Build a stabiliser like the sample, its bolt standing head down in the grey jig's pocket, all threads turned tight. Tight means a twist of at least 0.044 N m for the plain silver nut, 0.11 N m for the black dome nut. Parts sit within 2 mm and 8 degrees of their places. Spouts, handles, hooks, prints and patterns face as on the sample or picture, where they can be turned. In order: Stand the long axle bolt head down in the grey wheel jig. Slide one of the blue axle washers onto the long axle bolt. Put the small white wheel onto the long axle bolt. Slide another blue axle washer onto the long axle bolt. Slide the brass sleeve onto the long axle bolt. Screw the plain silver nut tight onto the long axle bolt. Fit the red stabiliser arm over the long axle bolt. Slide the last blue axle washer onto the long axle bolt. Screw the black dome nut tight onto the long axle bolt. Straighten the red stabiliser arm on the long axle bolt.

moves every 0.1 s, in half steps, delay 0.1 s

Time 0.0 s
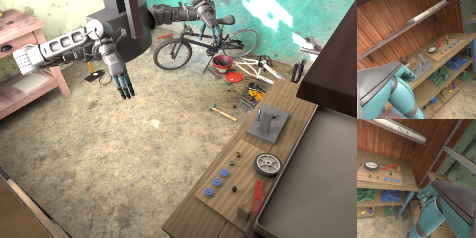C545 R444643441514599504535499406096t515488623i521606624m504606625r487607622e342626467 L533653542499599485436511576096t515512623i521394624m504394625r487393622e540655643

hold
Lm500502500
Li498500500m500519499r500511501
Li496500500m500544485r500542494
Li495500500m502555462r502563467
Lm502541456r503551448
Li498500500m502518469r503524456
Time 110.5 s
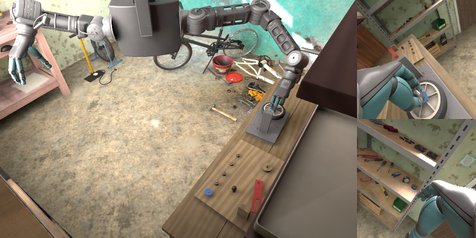C545 R362623439512599492451499413096t515488623i521606624m504606625r487607622e316605534 L608700467500600500565500576009t515465624i524439626m506443625r490458556e597628565

L500500497499616499500
L500502497500618500500
L499502499501616499500
L499502499501612499500
L500502500501592499500i499508497m500503499r499499499e487500432
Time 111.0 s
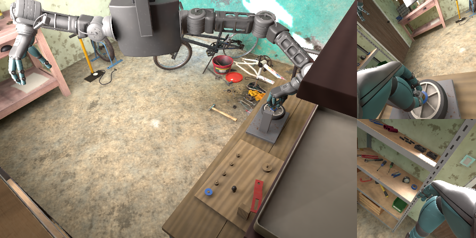C545 R362623439512599492451499413096t515488623i521606624m504606625r487607622e316605534 L608700466500600499598500481009t515465624i524439626m506443625r490458556e598633538

L500502500501566499500
L501500499500538497500
L500502500501516499500t501492498i499506498m501501500
Lt501493498
hold
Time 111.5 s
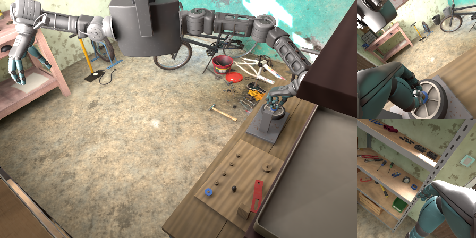C545 R362623439512599492451499413096t515488623i521606624m504606625r487607622e316605534 L608700466500600500581500442010t515465624i524439625m506442625r489457555e595633527

Lt501494498i499505498r500500501
Lt500497499i499502499m500501500r500500501
Lt500501500i500499500m500499500r500500499
Lt500502500i500497500m500497500r500500499
L500500500t500504500i500496500m500495500
Lt500506500i500495500m500492500r500501504
Li500497500r501503506
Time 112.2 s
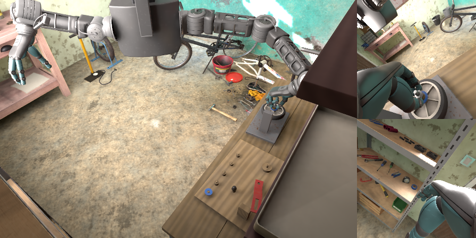C545 R362623439512599492451499413096t515488623i521606624m504606625r487607622e316605534 L608701466500600500582500442015t515468624i524436625m507439625r489457555e595633527

Lr501503507
Lr500501506
L500500500500486500500r500500505
L501500501500466500500
L501500501500438500500
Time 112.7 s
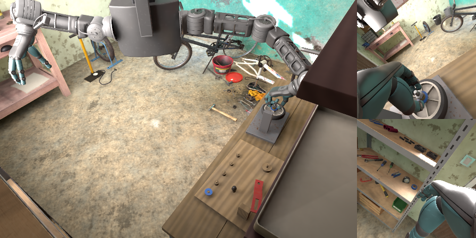C545 R362623439512599492451499413096t515488623i521606624m504606625r487607622e316605534 L608701466500600500584500445025t515473624i524433625m507433625r490460564e596633528

L501500501500410500500
L501500501500392500500
L501498504500384500500
L500498503500382500500
L500498503499382501500
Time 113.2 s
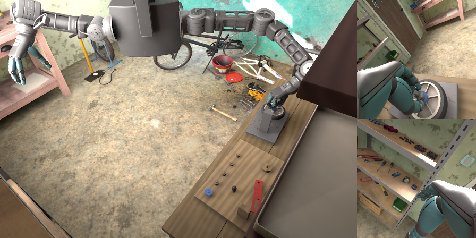C545 R362623439512599492451499413096t515488623i521606624m504606625r487607622e316605534 L608701466501600501597499523025t515473624i524433625m507433625r490460566e599632546

L499498501497390500500e492486603
L499500501499398499500
L497500500497408500500
L499500501499424501500
L499498501500436500500
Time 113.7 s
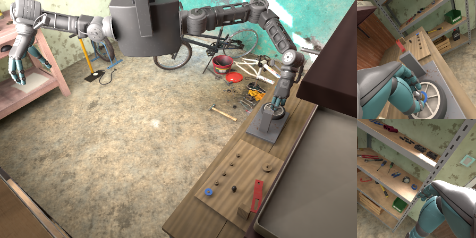C545 R362623439512599492451499413096t515488623i521606624m504606625r487607622e316605534 L608700467501600500535499594025t515473624i524433625m507433625r490460566e596627570

L499500499500440500500
L500500500500440500500
L499500501500440500500e497492506
L499498501500440500500
L500498500500440500500
